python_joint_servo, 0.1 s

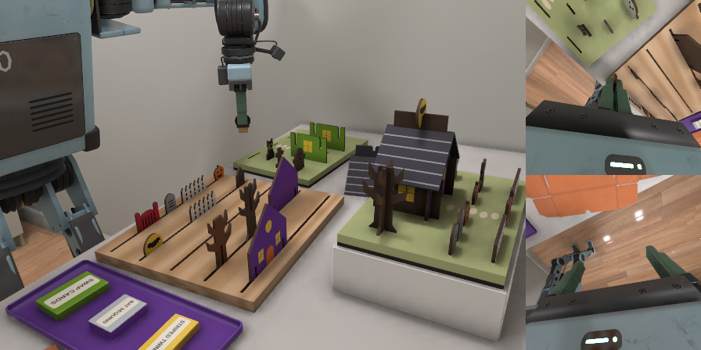R joints 68 102 -48 119 -81 90 -160, 310 -507 1057, 0 0 -100, 0 -100 0, 110. L joints 100 81 -94 133 82 -82 98, 325 353 949, -1 -1 -100, 71 -70 0, 4. Torso joints 476. Base. Camera 1026 -334 1235, -63 67 -40, 74 67 -5
right.servo_j([1.188, 1.786, -0.835, 2.076, -1.420, 1.563, -2.801])
right.gripper.move(0.110)
left.servo_j([1.738, 1.414, -1.647, 2.313, 1.428, -1.431, 1.705])
left.gripper.move(0.004)
torso.move(0.476)
base.move(0.000, 0.000, 0.000)

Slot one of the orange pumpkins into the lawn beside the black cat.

right.servo_j([1.187, 1.785, -0.834, 2.076, -1.421, 1.564, -2.800])
left.servo_j([1.704, 1.549, -1.634, 2.259, 1.425, -1.395, 1.833])
left.gripper.move(0.000)
